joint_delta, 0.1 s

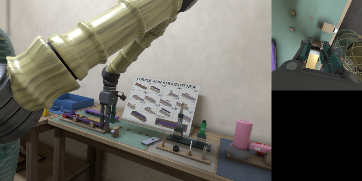R joints 135 26 41 123 -63 -53 155, 593 -81 63, 0 -1 -100, -100 -8 0, 34. Torso joints 490. Base. Camera -101 -634 368, 85 50 -16, 52 -85 10

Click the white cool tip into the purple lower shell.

R500501500500500499494515
